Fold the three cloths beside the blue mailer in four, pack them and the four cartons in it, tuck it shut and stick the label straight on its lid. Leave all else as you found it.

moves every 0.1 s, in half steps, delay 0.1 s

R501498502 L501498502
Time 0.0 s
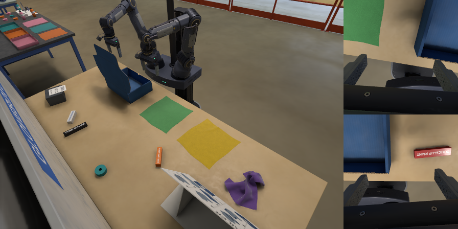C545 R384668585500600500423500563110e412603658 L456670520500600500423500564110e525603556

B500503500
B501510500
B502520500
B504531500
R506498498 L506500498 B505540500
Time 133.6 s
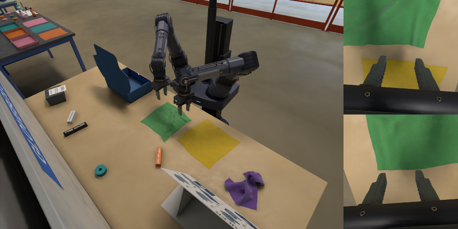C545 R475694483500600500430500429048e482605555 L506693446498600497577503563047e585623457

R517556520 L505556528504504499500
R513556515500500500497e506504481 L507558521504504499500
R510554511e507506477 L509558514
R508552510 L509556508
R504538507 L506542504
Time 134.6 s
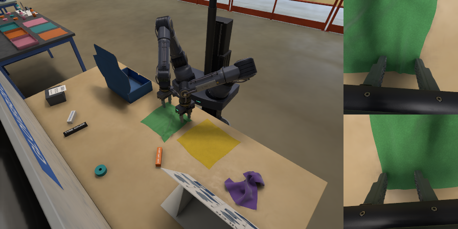C545 R479716489500600500430500429045e483607549 L509716453500600500579500561047e582629452

hold
hold
L498498501
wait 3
R501500502 L501500502
R501504502 L501504502
R501506502 L501506502
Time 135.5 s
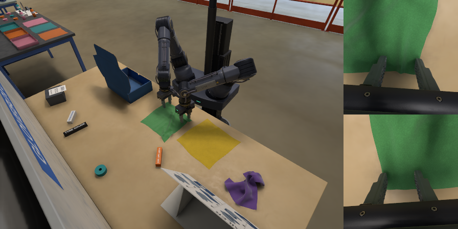C545 R479716488500600500430500429045e483607549 L508716453500600500579500561047e582629452

R499506503 L501506502
R499504503 L501504502
R501504502 L501504502
R501506502 L501504502500500500497
R501506502 L501506502500500500496
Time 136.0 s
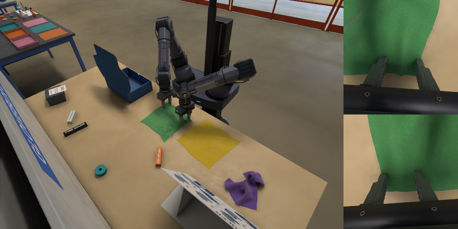C545 R479717488500600500430500429045e483608548 L508717453500600500579500561047e581629451

R501508502 L501506502500500500508
R501506502
hold
hold
hold
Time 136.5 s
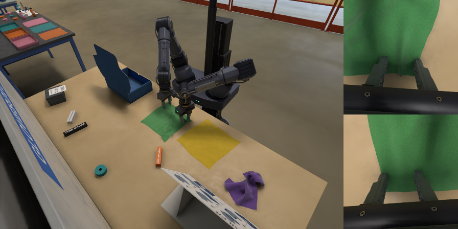C545 R479717488500600500430500429045e483608548 L508717453500600500579500561045e581629451

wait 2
R501506502500500500496 L501506502500500500496
R498504501
R497504499500498500492 L498504501501500497492
R497504499 L497504499
R497504499500500500497 L497504499500500500497
R496506499 L497506499
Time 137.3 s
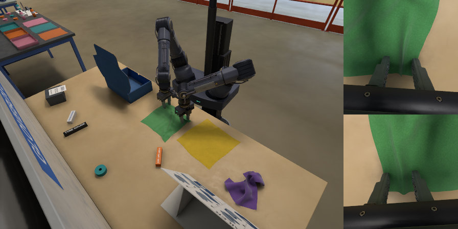C545 R479717488500600500430500428034e483608547 L508717453501600500579499561034e580630451

R496504499500500500496 L497504499500500500497
L497504499
R497506499500500500496 L497504499500500500496
hold
R498504501500500500497 L498506501500500500496
